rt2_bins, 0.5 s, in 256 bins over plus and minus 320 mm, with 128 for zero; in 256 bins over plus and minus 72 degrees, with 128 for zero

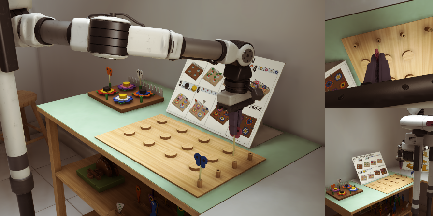R 583 -521 126, 0 -2 -100, -98 18 -1, 3. Base. Camera -360 -993 601, 73 57 -37, 61 -79 0

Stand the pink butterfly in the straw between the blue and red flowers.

0 138 176 132 129 128 127 255 128 128 128
